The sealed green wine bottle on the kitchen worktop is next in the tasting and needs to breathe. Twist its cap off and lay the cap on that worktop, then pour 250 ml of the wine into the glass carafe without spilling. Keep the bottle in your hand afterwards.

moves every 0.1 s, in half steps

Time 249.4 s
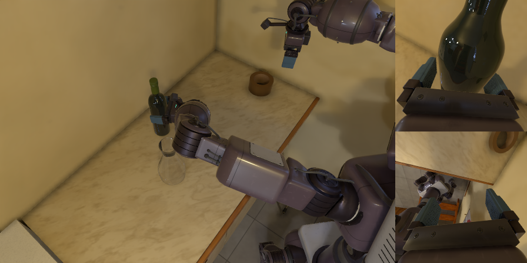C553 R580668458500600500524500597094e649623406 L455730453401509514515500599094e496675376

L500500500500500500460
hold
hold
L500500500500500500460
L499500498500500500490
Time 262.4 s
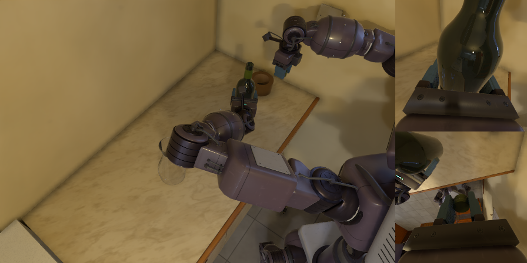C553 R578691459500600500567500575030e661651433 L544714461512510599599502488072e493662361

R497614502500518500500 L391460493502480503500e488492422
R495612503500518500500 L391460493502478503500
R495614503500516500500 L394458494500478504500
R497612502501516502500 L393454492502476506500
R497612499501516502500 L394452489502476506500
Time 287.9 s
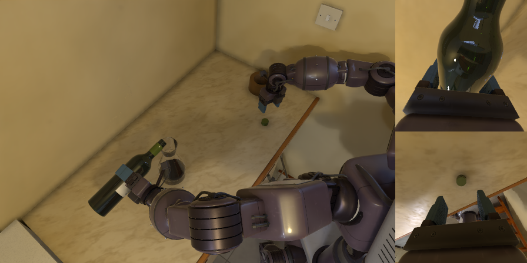C553 R575737461500600500589500546062e658677438 L440712370424502565518597518072e509641301

hold
hold
hold
hold
hold
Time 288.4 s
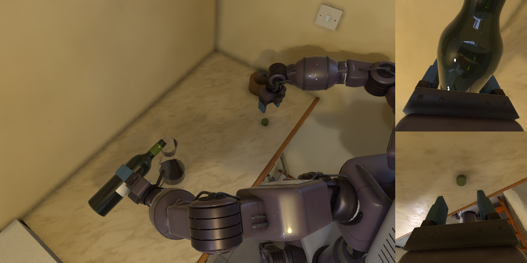C553 R575737461500600500589500546062e658677438 L440712370424502565518597518072e509641301

hold
hold
hold
hold
hold
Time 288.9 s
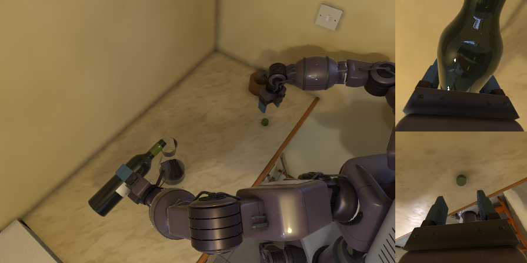C553 R575737461500600500589500546062e658677438 L440712370424502565518597518072e509641301

hold
hold
L502498499500500500500
L502500499502500499500
L501504502504500495500
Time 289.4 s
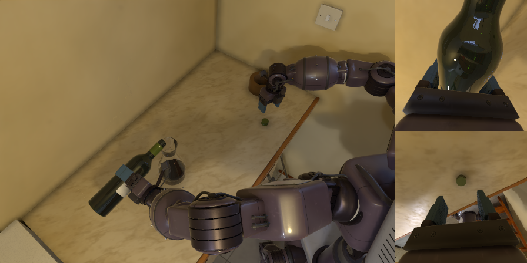C553 R575737461500600500589500546062e658677438 L440713369424503565520596519072e509641301

L502510503510500489500
L504514502516500485500
L504518502519500481500
L503520501522498479500
L500518500524496478500
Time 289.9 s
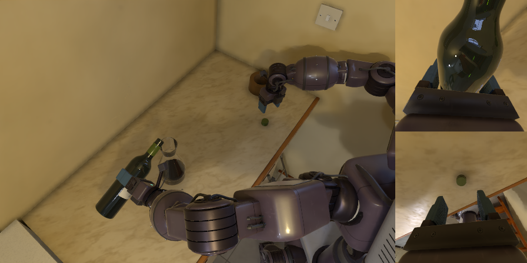C553 R575737461500600500589500546062e658677438 L441717370425504566534588533072e507644302

L498514497524496475500e495516492
L497510495524496475500
L497508492524494478500
L497506495524492478500
L496504498525492477500
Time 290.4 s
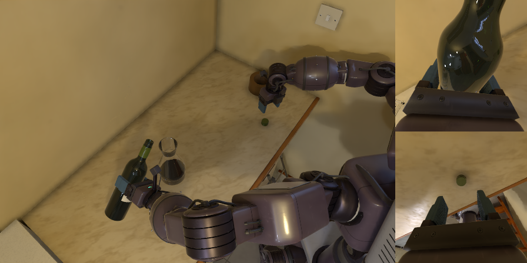C553 R575737461500600500589500546062e658677438 L440721369422507563551566556072e506647300

L498498497527492478500
L500496496528494480500
L501494497527494478500
L500494500527492478500
L500492500527492478500
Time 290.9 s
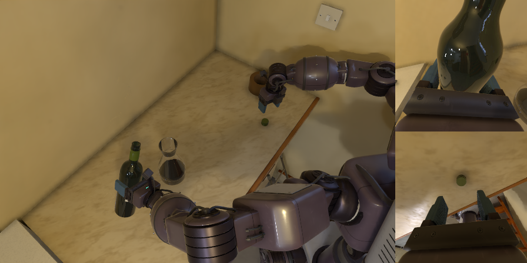C553 R575737461500600500589500546062e658677438 L439720369420507559557538573072e506649297

L500494500528494480500
L499494498528494480500
L501494497528492480500
L501494497523492481500
L502494499518494484500
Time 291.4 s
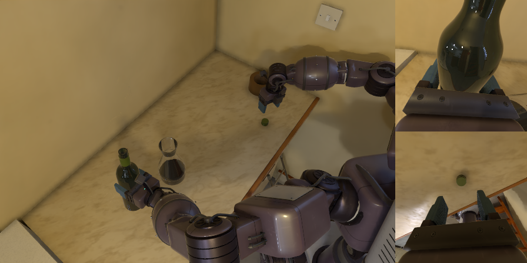C553 R575737461500600500589500546062e658677438 L439720368418509556557508582072e507651293

L500494500514498489500
L500496500510498494500
hold
L503498501502500499500
hold
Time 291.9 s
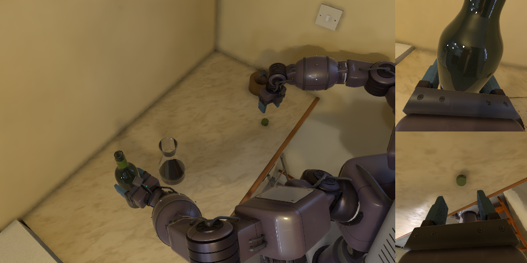C553 R575737461500600500589500546062e658677438 L439719368418509556556500583072e508651292

hold
hold
hold
hold
hold
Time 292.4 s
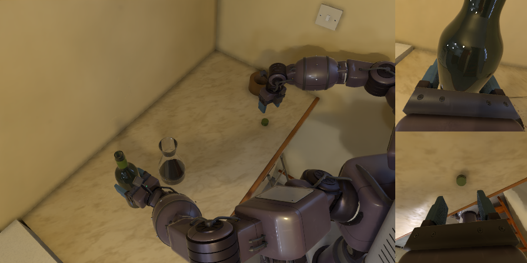C553 R575737461500600500589500546062e658677438 L439719368418509556556500583072e508651292

hold
hold
hold
hold
hold
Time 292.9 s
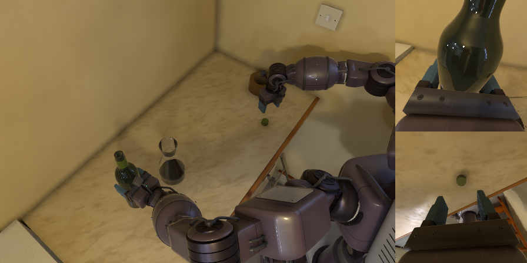C553 R575737461500600500589500546062e658677438 L439719368418509556556500583072e508651292

hold
hold
hold
hold
hold
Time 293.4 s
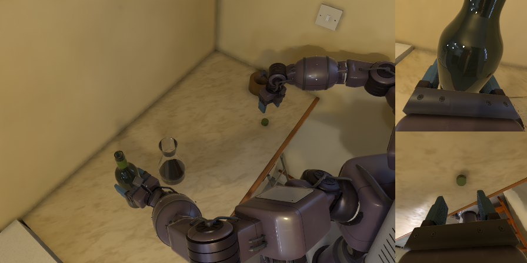C553 R575737461500600500589500546062e658677438 L439719368418509556556500583072e508651292

done
